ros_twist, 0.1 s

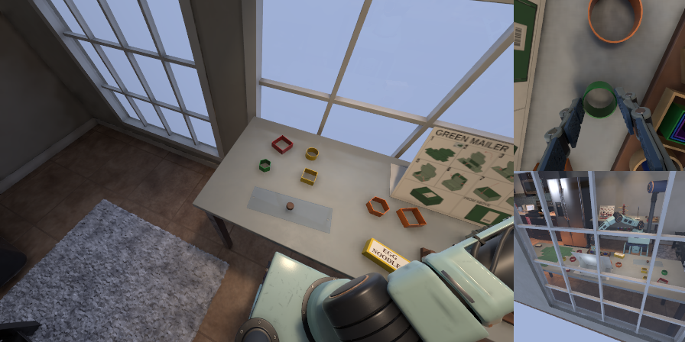R 442 -459 50, 0 1 -100, -84 -54 -1, 48. Base. Camera -14 164 710, 52 24 -82, 41 -91 0

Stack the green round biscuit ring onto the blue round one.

twist: {linear: {x: -0.084, y: 0.061, z: 0.133}, angular: {x: 0.00, y: 0.00, z: -0.09}}
gripper: {position: 0.039}
cmd_vel: {linear: {x: 0.000, y: 0.000}, angular: {z: 0.00}}
